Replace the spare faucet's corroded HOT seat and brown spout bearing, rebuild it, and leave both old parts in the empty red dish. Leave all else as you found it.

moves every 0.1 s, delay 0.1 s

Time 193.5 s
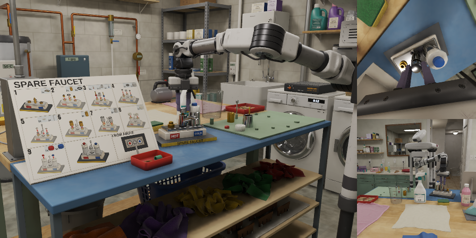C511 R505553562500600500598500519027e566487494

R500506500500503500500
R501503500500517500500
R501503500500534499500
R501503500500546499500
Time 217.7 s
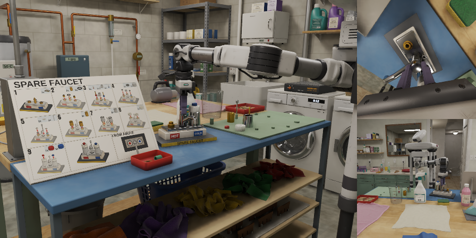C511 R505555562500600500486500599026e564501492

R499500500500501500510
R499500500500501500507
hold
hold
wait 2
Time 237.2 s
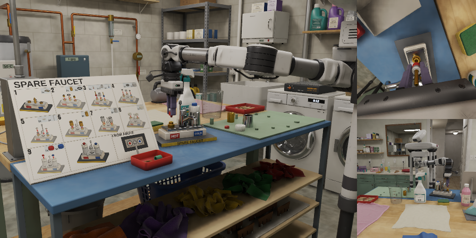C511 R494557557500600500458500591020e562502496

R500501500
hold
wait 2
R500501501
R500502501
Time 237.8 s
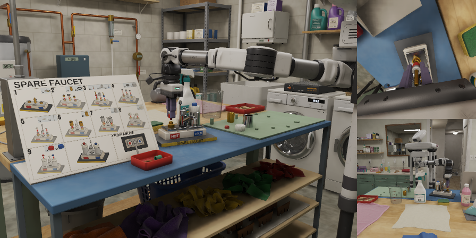C511 R494558556500600500458500591020e562503496

R500503500
R500504500
R500504500
R500504500
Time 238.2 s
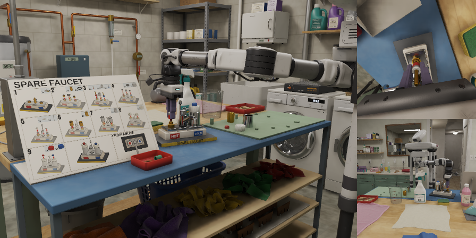C511 R494560557500600500458500591020e562503496

R500505500
R500505500
R500504500
R500503500
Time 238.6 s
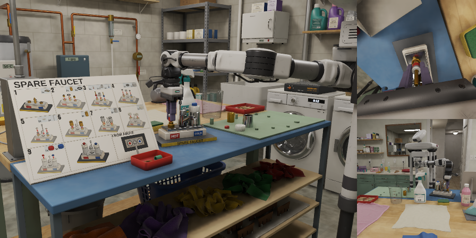C511 R494562557500600500458500591020e562504496

hold
hold
R500501500500500500512
hold
hold
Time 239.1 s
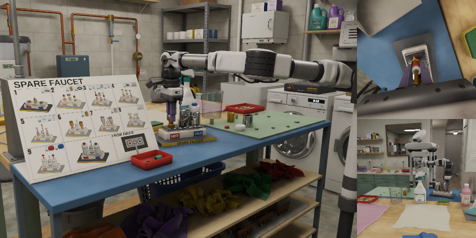C511 R494562557500600500458500591020e562504496

hold
hold
hold
R500496500
R500489500
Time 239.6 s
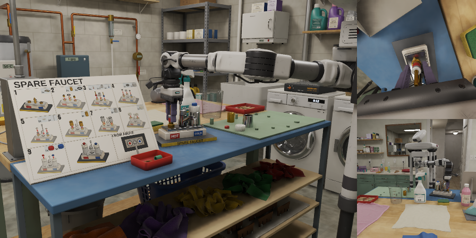C511 R494562557500600500458500591032e562505496

R500477500
R500463500
R504457504500500500514
R511459511
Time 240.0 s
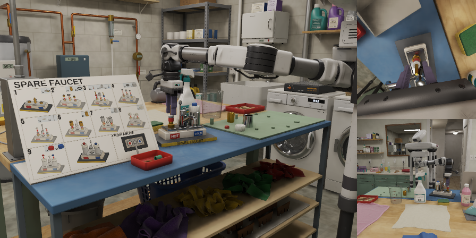C511 R494552557500600500458500591032e562500497

R520471522
R528488531
R533502537
R535509539
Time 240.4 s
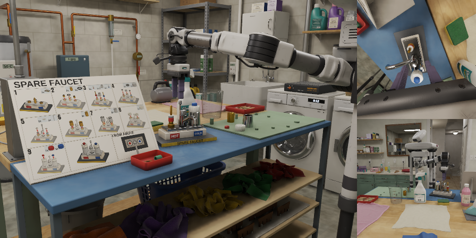C511 R502540565500600500458500591046e563493499

R536512539
R535513538
R535512539
R535512539
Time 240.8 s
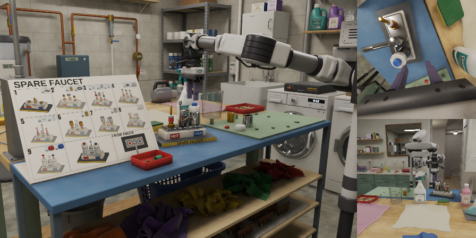C511 R517545582500600500458500591046e562494503

R535513539
R535513539
R535513539
R535513538
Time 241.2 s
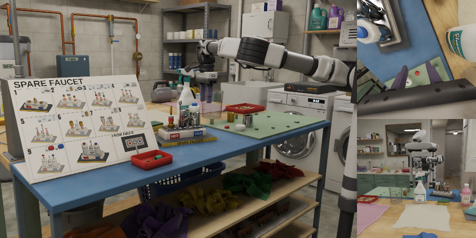C511 R533550600500600500458500591046e560495513

R535513539
R535512539
R535512539
R535513539
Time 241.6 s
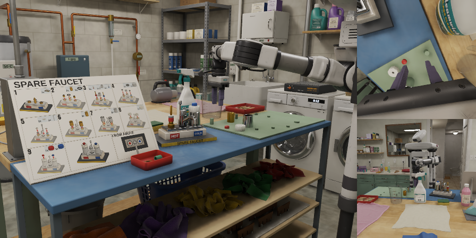C511 R548556617500600500458500591046e559497526

R533513537
R530514534
R523514526
R514512515
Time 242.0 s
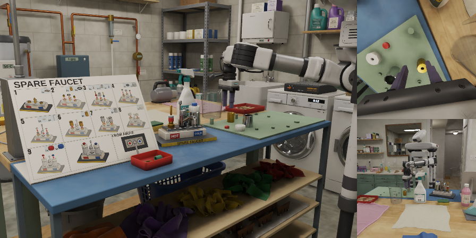C511 R563562633500600500458500591046e560499542

R506508506
hold
hold
hold
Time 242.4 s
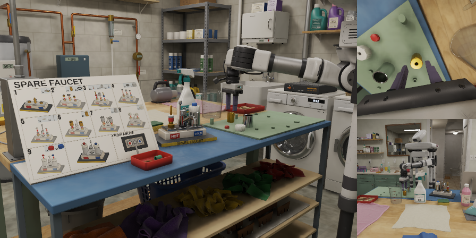C511 R566565637500600500458500591046e561501546

R499507500
R499513500
R499516500
R500514500
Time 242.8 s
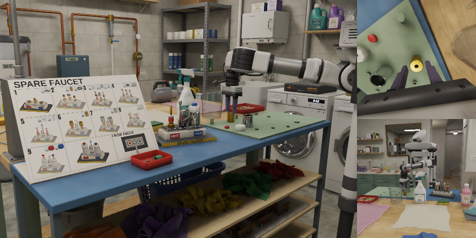C511 R566569637500600500458500591046e561503546

R500509500
hold
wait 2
R500500500500500500460
R500500500500500500460
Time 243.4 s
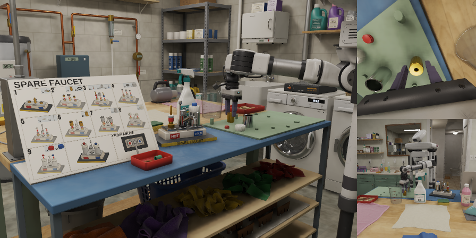C511 R566572637500600500458500591046e561504546

R500500500500500500460
R500500500500500500461
hold
hold
R500496499500499500500
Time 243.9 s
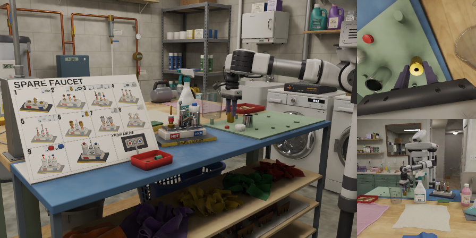C511 R566572637500600500458500591035e561504546

R500489499
R495482495500491500500
R488476487500478500500
R481473479500466500500
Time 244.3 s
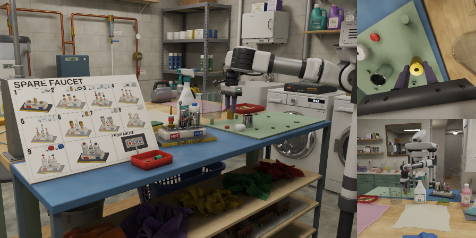C511 R564567635500600500449500586035e561502545

R476475473500456500500
R473478470500450500500
R472478469500449500500
R472478469499449500500
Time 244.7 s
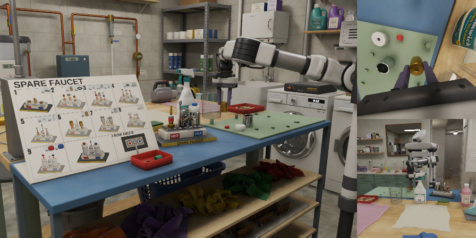C511 R554556623500600500406500535035e560494534

R473478469499449500500
R473479469500449500500
R472479469500449501500e504487475
R471481469500448500500e502496477
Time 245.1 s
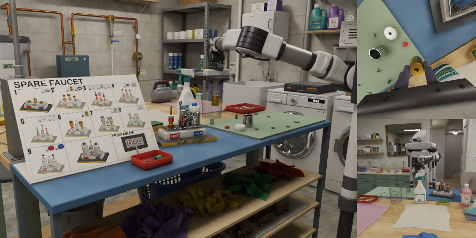C511 R542546610500600500409500460035e561486522

R471485468500446500500e503495478
R471488467499445500500e505492480
R471489467499445501500e503499481
R471490468500446501500e502502482
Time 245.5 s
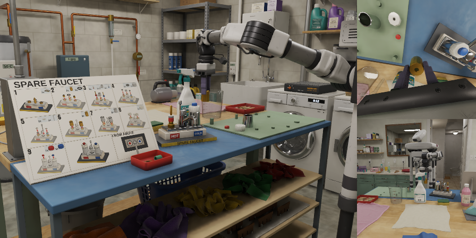C511 R529540596500600500467500406035e563483512

R470490468500446500500e505494485
R470489467499445500500e506490488
R470489467499445500500e503500488
R470490467500445501500e502502489
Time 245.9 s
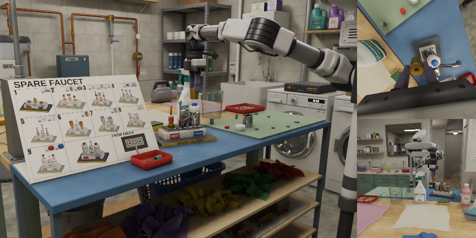C511 R516535581500600500547500412035e565482505

R470491467500445501500e503497492
R471489468499445500500
R471489467499445500500
R472494470500449501500
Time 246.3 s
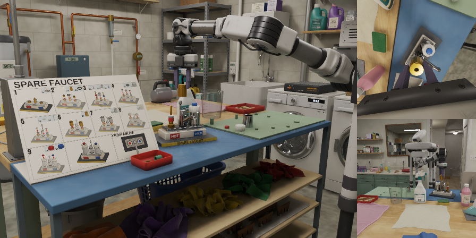C511 R503531567501600500597499476035e566481502

R475501473500455501500
R483516481500468500500
R492534491500485500500
R498539498
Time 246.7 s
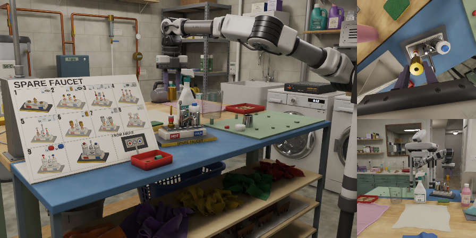C511 R494534557500600500594500533035e566481502

R500529500
R500515500500500500500
R500506500
hold
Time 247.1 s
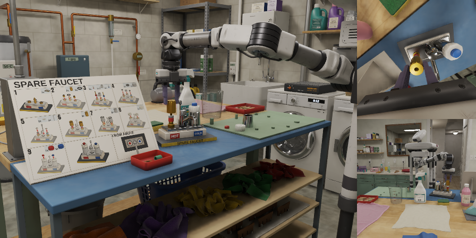C511 R494545556500600500594500534035e565486500

hold
hold
R501500501
R501501502
R500502501
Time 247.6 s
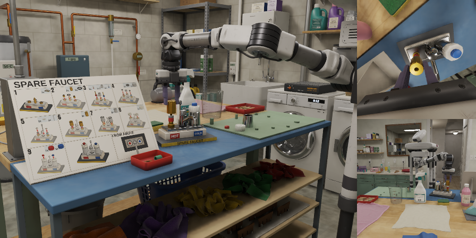C511 R494545557500600500594500534035e565486500

R500504500
R500505500
R500505500
R500505500
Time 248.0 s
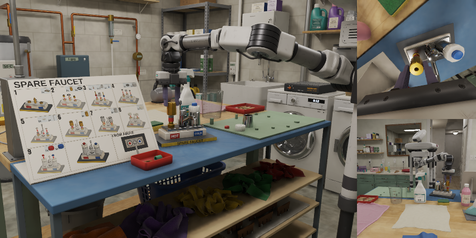C511 R494547557500600500594500534035e564487500

R500505500
R500505500
R500505500
R500505500
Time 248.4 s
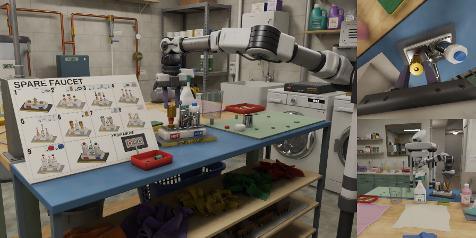C511 R494549557500600500594500534035e564488499

R500505500
R500505500
R500505500
R500505500
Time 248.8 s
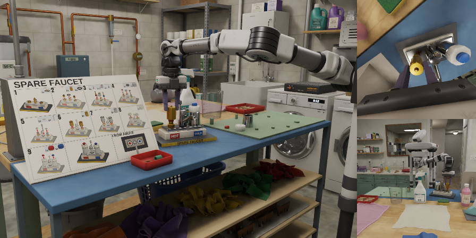C511 R494552557500600500594500534035e564489499

R500505500
R500505500
R500505500
R500505500
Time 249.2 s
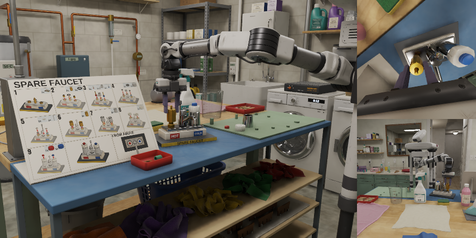C511 R494554557500600500594500534035e564490499

R500505500
R500505500
R500505500
R500505500
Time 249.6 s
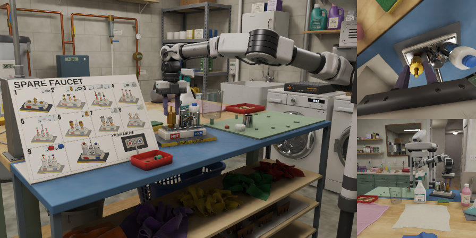C511 R494556557500600500594500534035e563491499

R500505500
R501504501
R501504501
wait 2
R500503500500517500500
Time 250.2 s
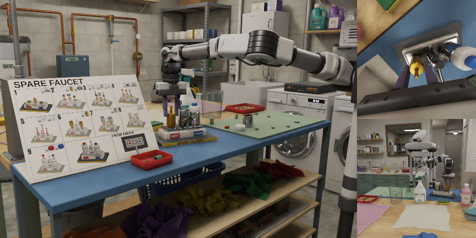C511 R494557557500600500594500534035e563491499

R500502500500536500500
R500501500500547500500
R500501500500553500500
R500501500500555500500
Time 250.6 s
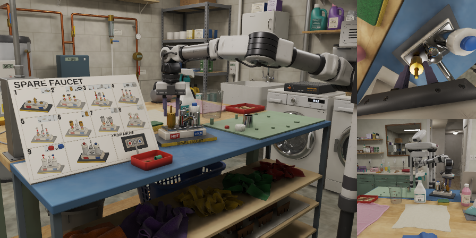C511 R494557557500600500600500491035e563493498

R500501500500556500500
R500501500500556500500
R500501500501555500500
R499501500501555499500
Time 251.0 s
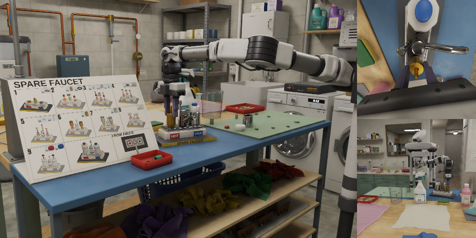C511 R494557557500600500560500420035e563495497

R499501500500555500500
R499501500500555500500
R499501501500555500500
R499501501501556500500
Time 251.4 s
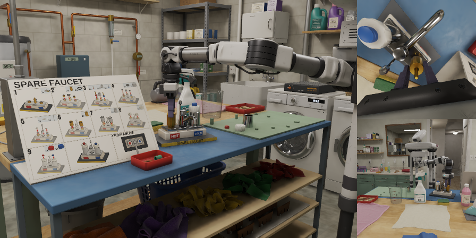C511 R494557556500600500481500402035e562498497

R499500501501556500500
R499500501500555500500
R499500501501555500500
R499500501501555499500
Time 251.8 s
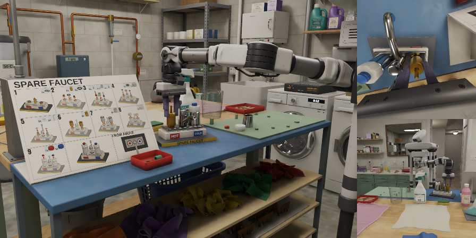C511 R494557556500600499415499448035e562500496

R500500501500555499500
R500500501500556500500
R500500501501556499500
R500500501500555499500
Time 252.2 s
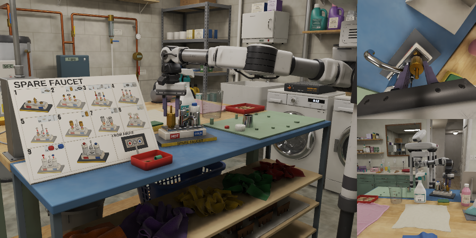C511 R494557556499600500404500528035e562501496

R500500501500555499500
R500500501500555499500
R500500501500555500500
R500500501500556500500
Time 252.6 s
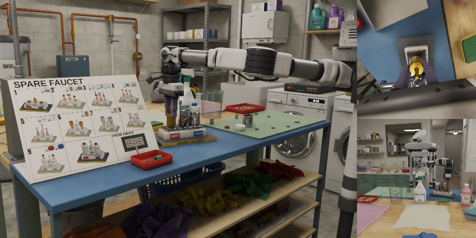C511 R493558556500600500456500590035e562503496

R500500501500554499500
R501500501500543500500
R501500500500529500500
R500500500500515500500
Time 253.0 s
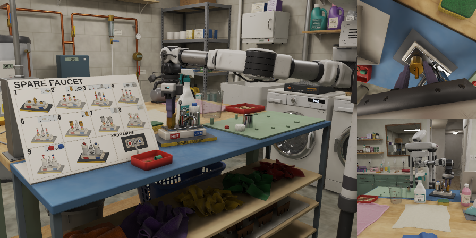C511 R494558556500600500530500595035e562504496

hold
hold
R500500500500500500510
R501499500500500500509
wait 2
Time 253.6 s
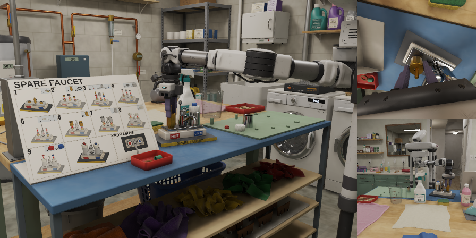C511 R494558556500600500542500591035e562504496

hold
hold
R499500500500497500500
R500500500500483500500
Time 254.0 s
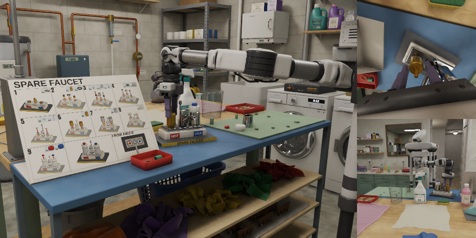C511 R494557557500600500542500591044e562504496

R500500500500466500500
R500500500500453500500
R500500500500447500500
R500500500500445500500
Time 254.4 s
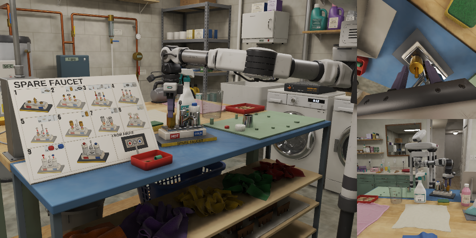C511 R494557556500600500498500600044e562503496

R500500500500444500500
R500500500500444500500
R500500500500444500500
R500500500500444500500
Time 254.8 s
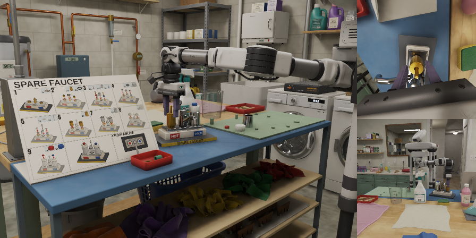C511 R494557556500600500425500566044e562502496

R500500500500444500500
R500500500500444500500e500500500
R500500500500444500500
R500500500500444500500
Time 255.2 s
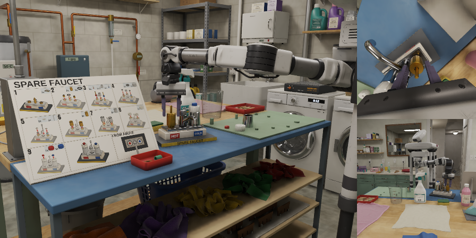C511 R494557557500600500401500487044e562501496

R500500500500444500500
R500500500500444501500
R500500500499444501500
R500500500500444500500
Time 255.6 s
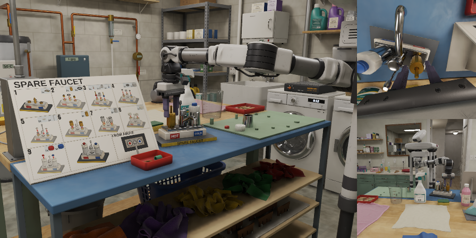C511 R494557557500600500444500417044e562499496

R500500500500444500500
R500500499500444500500
R500500500500444500500
R500500500500444500500
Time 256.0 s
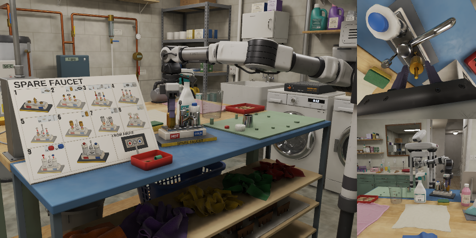C511 R494557556500600500525500403044e563497497

R500500500500444500500
R500500500500444500500
R500500500499444500500
R500500500499444500500
